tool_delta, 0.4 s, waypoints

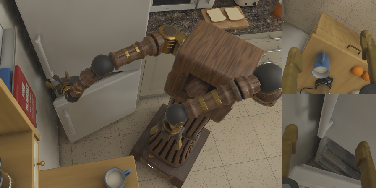R -351 1236 784, -54 44 71, 79 0 61, 100. L 181 949 355, 0 100 0, 85 0 -53, 100. Camera 2087, 8 86 50, 100 -9 0

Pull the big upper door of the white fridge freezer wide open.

R499495511504503499500 L500500501
